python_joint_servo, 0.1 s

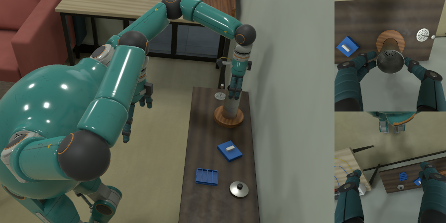R joints 151 54 -69 113 134 -98 8, 303 -31 296, 0 0 -100, 0 100 0, 126, tips 0 -75 146, 12 74 147, -12 74 147. L joints 147 88 -119 89 -66 85 118, 530 392 149, 0 0 -100, -10 100 0, 59, tips 0 38 145, 12 -38 146, -12 -38 146. Torso joints 377. Base. Camera 582 -670 950, -21 71 -67, 95 31 3
right.servo_j([2.640, 0.944, -1.201, 1.964, 2.335, -1.709, 0.145])
right.gripper.move(0.126)
right.move_thumb(0.000, -0.075, 0.146)
right.move_index(0.012, 0.074, 0.147)
right.move_middle(-0.012, 0.074, 0.147)
left.servo_j([2.568, 1.530, -2.074, 1.547, -1.150, 1.479, 2.068])
left.gripper.move(0.059)
left.move_thumb(0.000, 0.038, 0.145)
left.move_index(0.012, -0.038, 0.146)
left.move_middle(-0.012, -0.038, 0.146)
torso.move(0.377)
base.move(0.000, 0.000, 0.000)

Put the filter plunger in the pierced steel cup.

left.servo_j([2.584, 1.532, -2.065, 1.534, -1.147, 1.508, 2.062])
left.gripper.move(0.065)
left.move_thumb(0.000, 0.041, 0.145)
left.move_index(0.012, -0.041, 0.146)
left.move_middle(-0.012, -0.041, 0.146)
